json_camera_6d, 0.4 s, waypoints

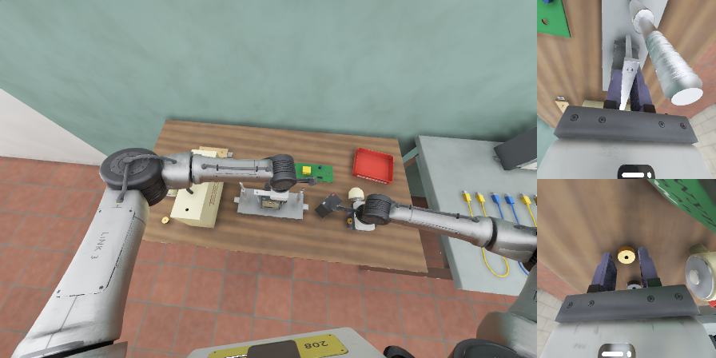R 330 163 701, 0 41 91, 11 -91 41, 36. L 36 52 635, 0 41 91, -10 91 -41, 17. Base. Head -7 66. Camera 737, 0 -41 -91
{"right": {"position": [0.330, 0.163, 0.701], "rotation": [-0.994, -0.097, 0.043, 0.106, -0.907, 0.407], "gripper": 0.036}, "left": {"position": [0.036, 0.052, 0.635], "rotation": [0.995, 0.095, -0.042, -0.104, 0.908, -0.406], "gripper": 0.017}, "base": [0.000, 0.000, 0.000], "head": [-0.115, 1.151]}

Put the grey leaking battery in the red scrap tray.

{"right": {"position": [0.273, 0.095, 0.582], "rotation": [-0.994, -0.098, 0.043, 0.107, -0.907, 0.408], "gripper": 0.066}, "left": {"position": [0.031, 0.002, 0.525], "rotation": [0.994, 0.096, -0.041, -0.105, 0.908, -0.406], "gripper": 0.000}, "base": [0.000, 0.000, 0.000], "head": [-0.115, 1.151]}
